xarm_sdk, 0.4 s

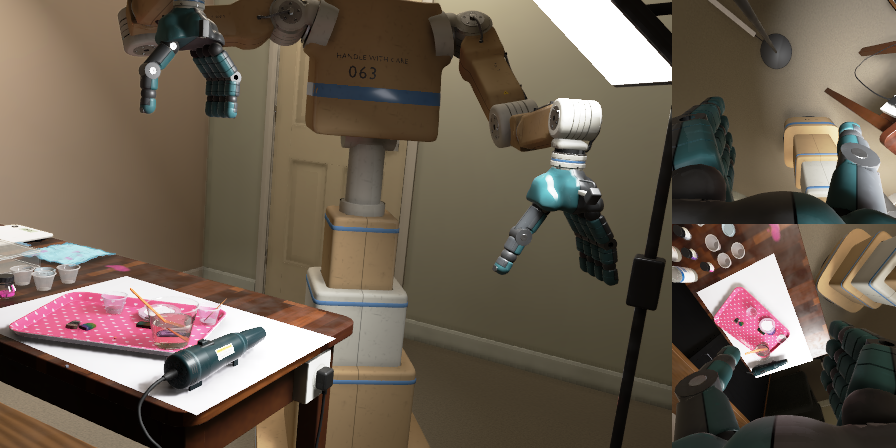R 415 -451 408, 5 2 -100, -48 88 -1, 127, tips 0 -80 181, 43 74 184, 14 74 184, -14 74 184, -43 74 184. L 655 241 175, 0 0 -100, 0 -100 0, 156, tips 0 97 180, 43 -93 183, 14 -93 183, -14 -93 183, -43 -93 183. Camera 1758 -339 455, -97 15 -20, 13 99 8
right.set_servo_cartesian([415.4, -451.1, 408.1, -179.7, 2.9, -151.2])
right.set_gripper_position(693)
right.move_thumb(0.0, -79.7, 180.9)
right.move_index(42.7, 73.5, 183.9)
right.move_middle(14.2, 73.5, 183.9)
right.move_ring(-14.2, 73.5, 183.9)
right.move_little(-42.7, 73.5, 183.9)
left.set_servo_cartesian([655.3, 240.5, 175.5, -179.8, 0.1, -0.1])
left.set_gripper_position(850)
left.move_thumb(0.0, 96.6, 180.2)
left.move_index(42.7, -93.4, 183.4)
left.move_middle(14.2, -93.4, 183.4)
left.move_ring(-14.2, -93.4, 183.4)
left.move_little(-42.7, -93.4, 183.4)

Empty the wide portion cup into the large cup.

right.set_servo_cartesian([457.6, -486.8, 389.0, -175.4, 2.7, -114.9])
right.set_gripper_position(518)
right.move_thumb(0.0, -63.1, 180.6)
right.move_index(42.7, 55.7, 183.4)
right.move_middle(14.2, 55.7, 183.4)
right.move_ring(-14.2, 55.7, 183.4)
right.move_little(-42.7, 55.7, 183.4)
left.set_servo_cartesian([655.0, 241.5, 174.7, -179.9, 0.1, -0.1])
